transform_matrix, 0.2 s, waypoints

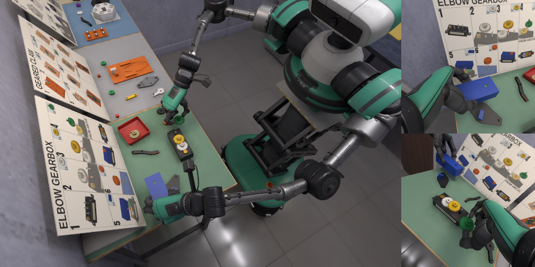R 557 -141 69, -5 19 -98, 96 27 0, 20, tips 17 22 107, 17 70 109, 6 45 63, -10 42 57, -21 42 52. L 733 104 82, 0 -56 -83, -100 0 0, 46, tips 15 -16 124, 24 -77 125, 7 -77 125, -10 -43 55, -22 -42 51. Base. Camera 753 334 795, -28 -45 -85, -88 47 5
right matrix: -0.260 0.964 -0.053 0.557 0.944 0.265 0.194 -0.141 0.202 0.000 -0.979 0.069; gripper: 0.020; thumb: 0.017 0.022 0.107; index: 0.017 0.070 0.109; middle: 0.006 0.045 0.063; ring: -0.010 0.042 0.057; little: -0.021 0.042 0.052
left matrix: -0.003 -1.000 -0.002 0.733 -0.831 0.003 -0.556 0.104 0.556 0.000 -0.831 0.082; gripper: 0.046; thumb: 0.015 -0.016 0.124; index: 0.024 -0.077 0.125; middle: 0.007 -0.077 0.125; ring: -0.010 -0.043 0.055; little: -0.022 -0.042 0.051
base: 0.000 0.000 0.000

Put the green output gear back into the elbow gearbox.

right matrix: -0.389 0.918 -0.080 0.576 0.899 0.397 0.185 -0.119 0.202 0.000 -0.979 0.070; gripper: 0.005; thumb: 0.017 0.032 0.104; index: 0.019 0.059 0.104; ring: -0.011 0.043 0.056; little: -0.021 0.041 0.052
left matrix: -0.003 -1.000 -0.002 0.733 -0.831 0.004 -0.557 0.104 0.557 0.000 -0.831 0.082; gripper: 0.032; thumb: 0.020 -0.063 0.106; index: 0.022 -0.054 0.119; middle: 0.006 -0.054 0.117; little: -0.022 -0.041 0.051
